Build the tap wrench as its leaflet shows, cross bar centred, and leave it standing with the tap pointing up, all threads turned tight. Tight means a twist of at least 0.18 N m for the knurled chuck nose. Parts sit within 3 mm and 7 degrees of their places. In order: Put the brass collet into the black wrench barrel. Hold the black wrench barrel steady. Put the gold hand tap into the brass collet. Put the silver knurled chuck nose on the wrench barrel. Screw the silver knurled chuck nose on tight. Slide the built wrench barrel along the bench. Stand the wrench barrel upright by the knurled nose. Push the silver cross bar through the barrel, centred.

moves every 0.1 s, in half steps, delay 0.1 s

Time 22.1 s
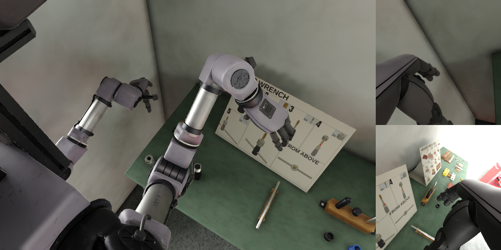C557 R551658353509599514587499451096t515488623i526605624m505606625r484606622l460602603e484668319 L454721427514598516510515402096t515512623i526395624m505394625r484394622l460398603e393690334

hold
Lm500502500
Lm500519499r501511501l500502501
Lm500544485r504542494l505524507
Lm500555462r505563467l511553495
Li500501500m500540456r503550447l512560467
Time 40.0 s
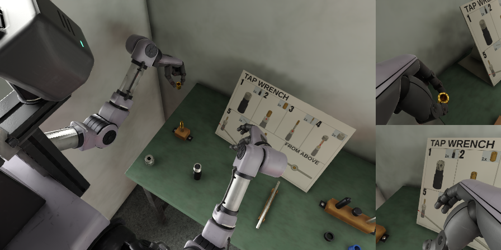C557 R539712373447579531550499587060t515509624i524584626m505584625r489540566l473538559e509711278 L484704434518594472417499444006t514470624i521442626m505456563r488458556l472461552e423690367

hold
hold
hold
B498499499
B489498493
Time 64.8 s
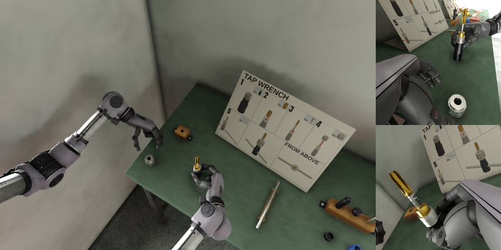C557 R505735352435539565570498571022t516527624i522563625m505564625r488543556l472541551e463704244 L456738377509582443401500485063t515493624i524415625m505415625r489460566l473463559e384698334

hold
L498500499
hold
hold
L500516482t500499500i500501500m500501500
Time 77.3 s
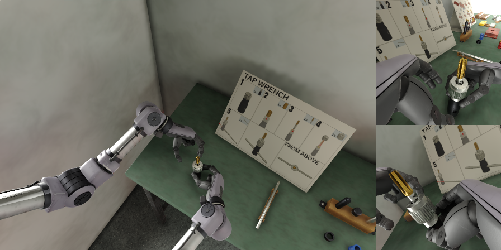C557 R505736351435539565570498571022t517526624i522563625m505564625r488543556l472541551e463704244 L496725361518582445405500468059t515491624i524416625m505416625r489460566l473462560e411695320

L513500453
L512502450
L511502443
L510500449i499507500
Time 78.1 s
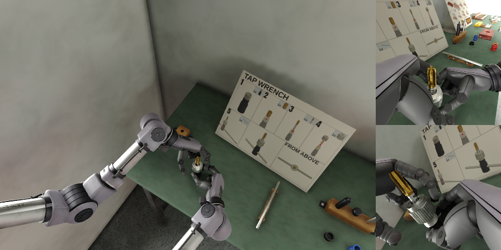C557 R505736351435539565570497571022t517526624i522562625m505563625r488543556l472541551e463704244 L503723350518582445405500468059t515491624i524418625m505416625r489460566l473462560e416696311

L452520550m500499500
L460516509
L482512473m500499500
L503504459
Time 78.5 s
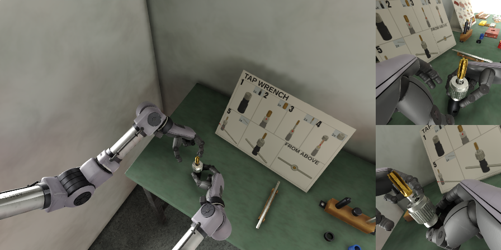C557 R505736351435539565570498571022t517526624i522563625m505563625r488543556l472541551e463704244 L496725361518582445405500468060t515491624i524416625m505416625r489460566l473462560e411695320

L514500451
L512502450
L510502445
L510500449i499507500
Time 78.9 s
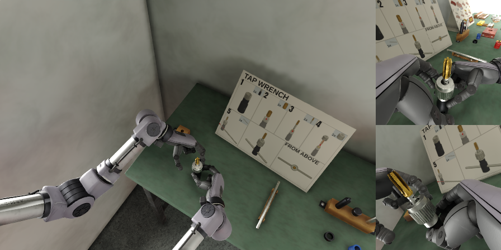C557 R505736351435539565570498571022t517526624i522562625m505563625r488543556l472541551e463704244 L498725353519582446406500467063t515491624i524410625m505415625r489460566l473462560e412699312

L521490486i499507500m500506500
L532480525i500502500m500509500
L525482530i500499500
Lm500501500
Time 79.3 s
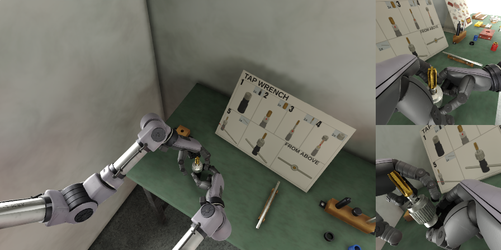C557 R505736351435539565570497571022t517526624i522562625m505563625r488543556l472541551e463704244 L503723350518582445405500468059t515491624i524417625m505416625r489460566l473462560e416696311

Lm500499500
Lm500498500
L496502504
L478510536
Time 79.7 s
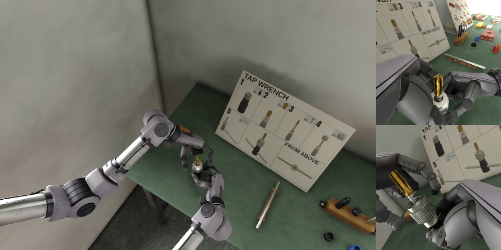C557 R505736351435539565570497571022t517526624i522562625m505563625r488543556l472541551e463704244 L504722351518582445405500468059t515491624i524416625m505416625r489460566l473462560e417694313

L460518565
L452518550
L460514509
L482510473
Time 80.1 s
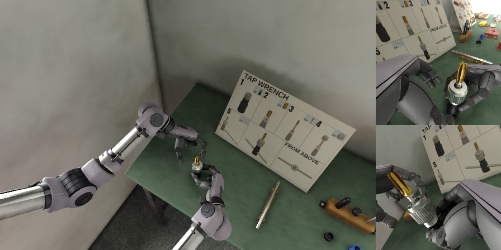C557 R505736352435539565570497571022t517526624i522562625m505563625r488543556l472541551e463704244 L498724361518582446405500468060t515491624i524416625m505416625r489460566l473462560e413694320

L503504459
L515500452
L512502450
L510502445
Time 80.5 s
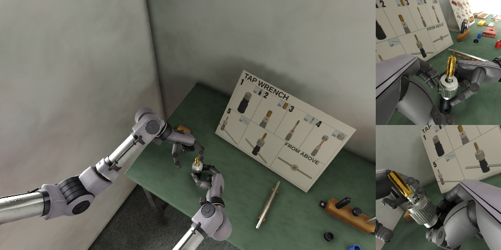C557 R505736351435539565570498571022t517526624i522562625m505563625r488543556l472541551e463704244 L497725355519582446406500467062t515491624i524412625m505416625r489460566l473462560e411698314

L511500447i499508501
L522490482i499507501m500507500
L529482531i500502500m500509499
L504492572i500499500
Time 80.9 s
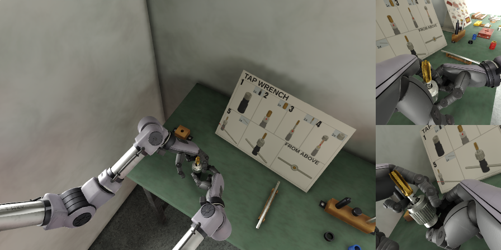C557 R505736351435539565570497571022t517526624i522562625m505563625r488543556l472540551e463704244 L501724347518582446405500468061t515491624i524417626m505413626r489460566l473462560e414699308

L470512581m500501500
L453520553m500499500
L460514509
L480510472m500499500
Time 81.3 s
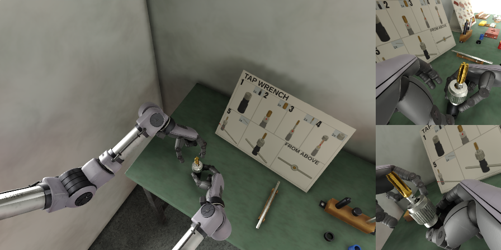C557 R505736351435539565570498571022t517526624i522562625m505563625r488543556l472541551e463704244 L498724361518582446405500468059t515491624i524416626m505417625r489460566l473462560e413694320

L502504461
L515500452
L513502448
L511502443
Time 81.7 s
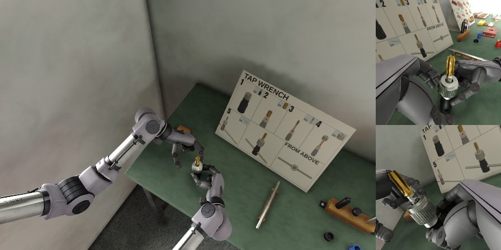C557 R505736351435539565570498571022t517526624i522562625m505563624r488543556l472541551e463704244 L497725355519582446406500467061t515491624i524412625m505416625r489460566l473462560e411698314

L510500449i499507500
L522490484i499507500
L528482530i500502500m500508500
L505492570i500499500m500505500
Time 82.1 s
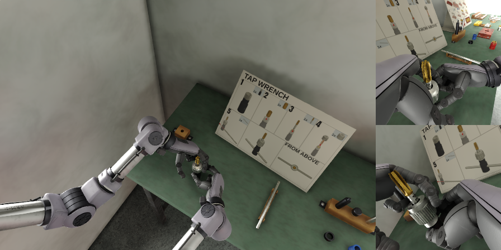C557 R505736351435539565570497571022t517526624i522562625m505563625r488543556l472541551e463704244 L501724347518582446405500468061t515491624i524417625m505413625r489460566l473462560e414699308

L472512582m500501500
L453520553m500499500
L460514509
L481510475
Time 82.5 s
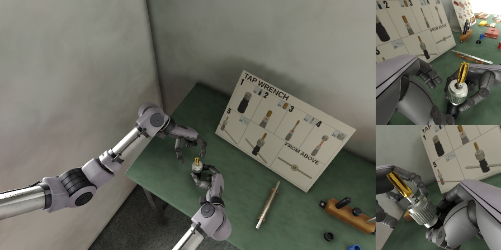C557 R505736351435539565570498571022t517526624i522562625m505563624r488543556l472541551e463704244 L498724361518582446405500468059t515491624i524416625m505417625r489460566l473462560e413694320

L503504459
L514500451
L513502448
L510502445
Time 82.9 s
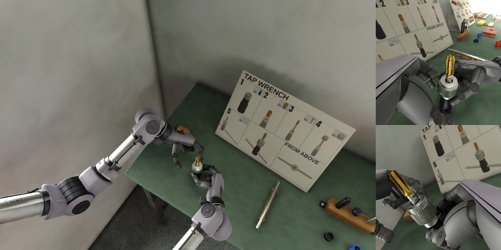C557 R505736351435539565570498571022t517525624i522562625m505563624r488543556l472541551e463704244 L497725355519582446406500467062t515491624i524412625m505416625r489460566l473462560e411698314

L510500449i499507500
L522490484i499507500
L529482531i500502500m500509499
L505492570i500499500
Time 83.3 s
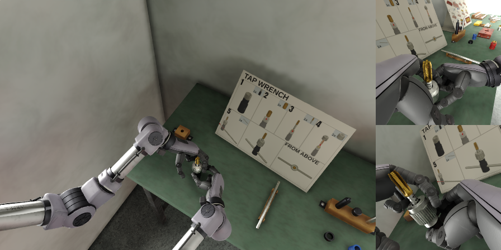C557 R505736351435539565570497571022t517526624i522562625m505563625r488543556l472541551e463704244 L501724347518582446405500468061t515491624i524417625m505413625r489460566l473462560e414699308

L470512581m500501500
L452520550m500499500
L459514511
L482510473m500499500
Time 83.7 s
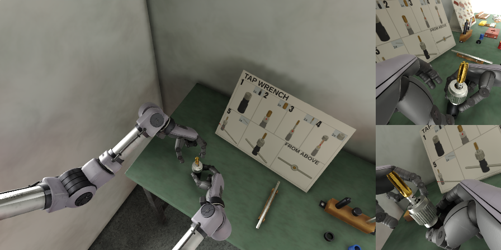C557 R505736351435539565570498571022t517526624i522562625m505563624r488543556l472541551e463704244 L498724361518582446405500468059t515491624i524416625m505417625r489460566l473462560e413694320

L503504459
L514502451
L512502450
L510502445i500505500
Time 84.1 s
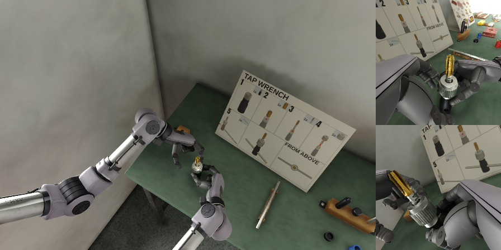C557 R505736351435539565570498571022t517525624i522562625m505563624r488543556l472540551e463704244 L497725355519582446406500467062t515491624i524412625m505416625r489460566l473462560e411698314

L510500449i499508500
L521490486i499507500
L529482531i500502500m500509500
L505492570i500499500m500506500
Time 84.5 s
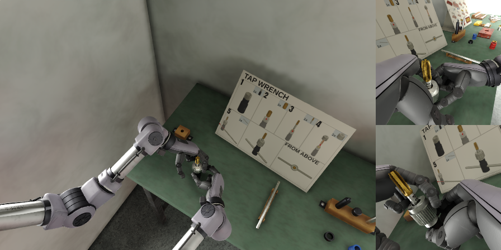C557 R505736351435539565570497571022t517526624i522562625m505563624r488543556l472541551e463704244 L501725347518582446405500468061t515491624i524417625m505413625r489460566l473462560e414699308

L472510582m500501500
L453520553m500499500
L460514509m500498500
L480512472
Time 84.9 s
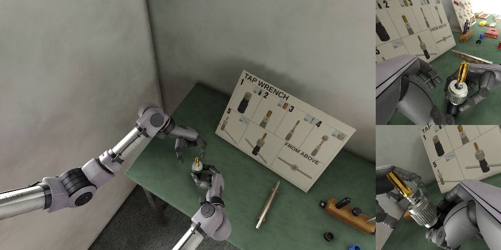C557 R505736351435539565570498571022t517526624i522562625m505563624r488543556l472541551e463704244 L498725361518582446405500468059t515491624i524416625m505417625r489460566l473462560e413694320

L503504459
L515500452
L513502448
L509502442
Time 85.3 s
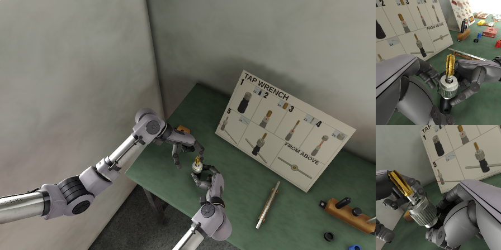C557 R505736351435539565570498571022t517525624i522562625m505563624r488543556l472540551e463704244 L497726355519582446406500467061t515491624i524412625m505416625r489460566l473462560e411698314

L510500449i499507501
L521490486i499507501m500507500
L532480525i500502500m500509499
L525482530i500499500m500505500
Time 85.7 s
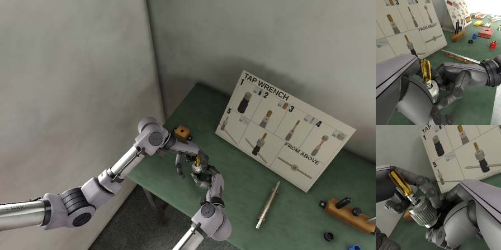C557 R505736351435539565570497571022t517526624i522562625m505563624r488543556l472540551e463704244 L501725347518582446405500468061t515491624i524417626m505413625r489460566l473462560e414699308

L508494511m500501500
Lm500499500
Lm500498500
L496502504
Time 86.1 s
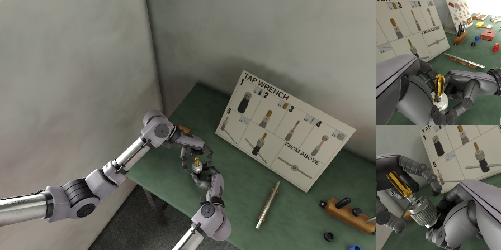C557 R505736351435539565570498571022t517526624i522562625m505563624r488543556l472541551e463704244 L504722351518582445405500468059t515491624i524416626m505417625r489460566l473462560e417695312

L478512538
L460518567
L452518552
L462514510
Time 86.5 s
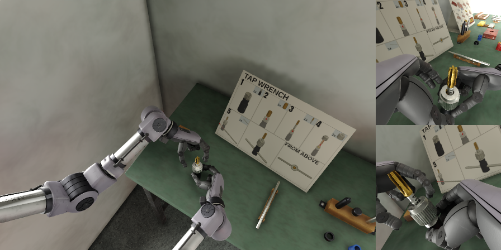C557 R505736351435539565570498571022t517526624i522562625m505563624r488543556l472541551e463704244 L500724358518582446405500468060t515491624i524416626m505416625r489460566l473462560e414694318

L482510473
L503506459
L514502451
L513502448
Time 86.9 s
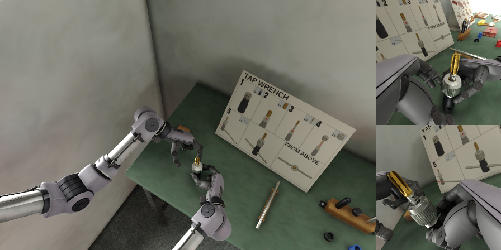C557 R505736351435539565570498571022t517526624i522562625m505563624r488543556l472541551e463704244 L496726357518582446405500468060t515491624i524415626m505416625r489460566l473462560e411698316

L511502443
L510500449i499508500
L521490486i499507500m500507500
L529480532i500502500m500509500
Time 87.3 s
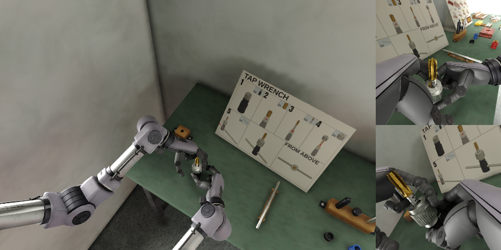C557 R505736351435539565570498571022t517525624i522562625m505563624r488543556l472541551e463704244 L499726347519582446406500467064t515491624i524415625m505409626r489460566l473462560e413700307

L506490572i500499500m500506500
L472510582m500501500
L452518550m500499500
L460514509m500498500
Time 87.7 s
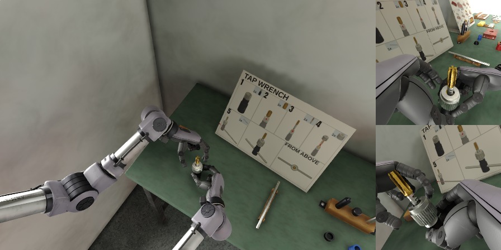C557 R505736351435539565570498571022t517526624i522562625m505563624r488543556l472541551e463704244 L500724359518582445405499468059t515491624i524416625m505418625r489460566l473462560e414693318

L482512473
L503504459
L514500451
L514502449
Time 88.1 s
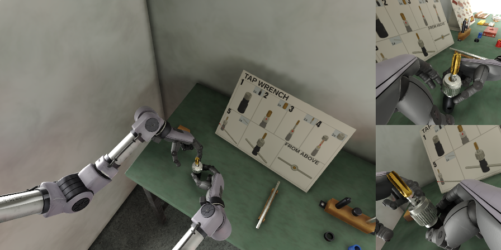C557 R505736351435539565570498571022t517525624i522562625m505563624r488543556l472541551e463704244 L496726357518582446405500468060t515491624i524416625m505416625r489460566l473462560e411698316

L511502443
L510500449i499508500
L522490484i499507500m500507499
L529482532i500502500m500509499
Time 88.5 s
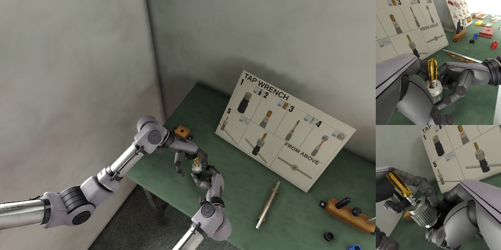C557 R505736351435539565570498571022t517525624i522562625m505563624r488543556l472541551e463704244 L499725347519582446406500467063t515491624i524415625m505409626r489460566l473462560e413700307

L504490572i500499500
L470510581i500498500m500500501
L454518551m500499500
L463514511
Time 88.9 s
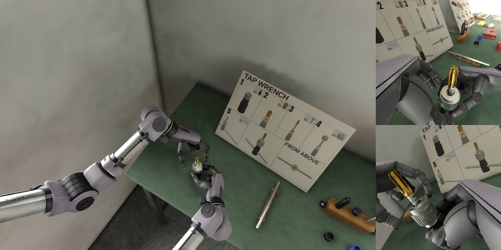C557 R505736351435539565570498571022t517526624i522562625m505563624r488543556l472541551e463704244 L500724359518582445405499468059t515491624i524417625m505417625r489460566l473462560e414694318

L486510475m500499500
L505504460
L515500452
L514502449
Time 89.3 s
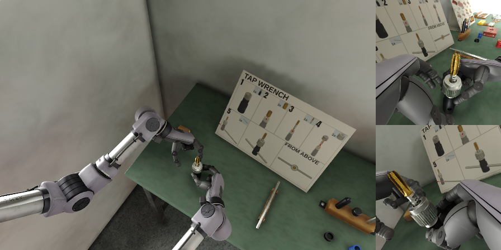C557 R505736351435539565570498571022t517526624i522562625m505563624r488543556l472541551e463704244 L496726357518582446405500468060t515491624i524416625m505416625r489460566l473462560e411697316

L512502445
L510500449i499506501
L519490485i500505500m500506499
L525482530i500501500m500507499
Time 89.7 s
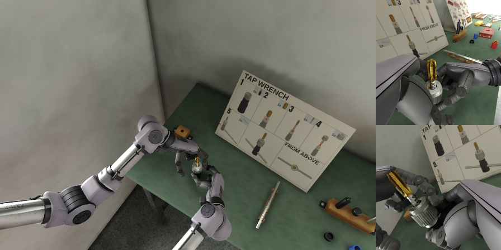C557 R505736351435539565570498571022t517526624i522562625m505563624r488543556l472541551e463704244 L500725347519582446405500467063t515491624i524415625m505411626r489460566l473462560e413700307

L502490571i500499500
L470510581m500500501
L453520553
L461514511m500499500
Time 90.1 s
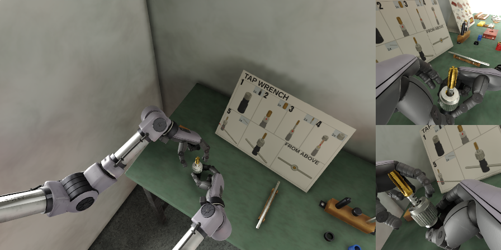C557 R505736351435539565570498571022t517526624i522562625m505563624r488543556l472541551e463704244 L500724358518582445405499468059t515491624i524416626m505417625r489460566l473462560e414693318

L483510476
L505504460
L517502453
L516502450
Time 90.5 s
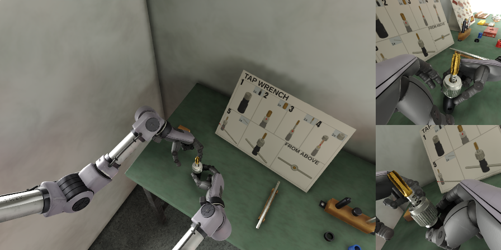C557 R505736351435539565570498571022t517526624i522562625m505563624r488543556l472541551e463704244 L496726357518582446405500468060t515491624i524416626m505416625r489460566l473462560e411697316

L512502445
L509500451i499506500
L518490482
L527480522i500501500m500506500
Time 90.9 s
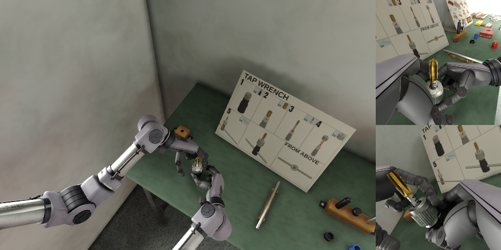C557 R505736351435539565570498571022t517525624i522562625m505563624r488543556l472541551e463704244 L500725347519582446406500467063t515491624i524415626m505411625r489460566l473462560e413700308

L521482529i500499500m500504500
L508494511m500501500
Lm500499500
L498500499
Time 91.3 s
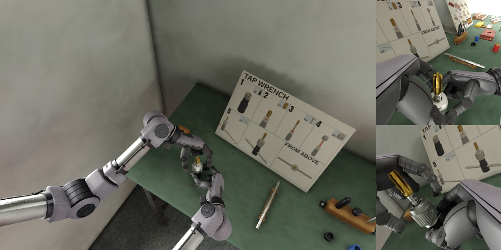C557 R505736351435539565570498571022t517526624i522562625m505563624r488543556l472540551e463704244 L504723351518582445405499468059t515491624i524416625m505417625r489460566l473462560e417695312

hold
hold
L497504501500486500500t500496500i500503500m500503500
L495508502500470500500t500495500i500505500m500505500
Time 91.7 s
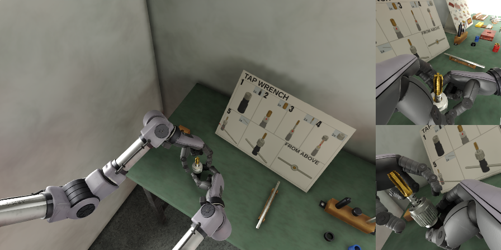C557 R505736351435539565570498571022t517526624i522562625m505563624r488543556l472540551e463704244 L504722351518582446405500468060t515491624i524416625m505416625r489460566l473462560e417695312

L493512501500464500500t500495500m500505500
L493510501500464500500t500496500i500505500m500505500
L495508502500464500500t500496500i500505500m500505500
L496508500500468500500t500496500i500505500m500505500
